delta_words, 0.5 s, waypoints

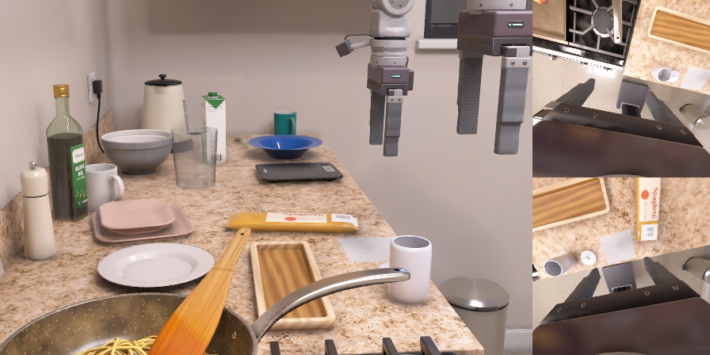R 216 244 1183, -2 100 0, -8 0 100, 95. L 265 147 777, 0 100 0, -7 0 100, 110. Camera 447, 0 25 97, 100 0 0

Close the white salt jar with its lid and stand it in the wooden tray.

R right 6 down 40 near 59 tipnear 3 ccw 10 tipleft 15 close 25 L right 1 near 1 tipaway 0
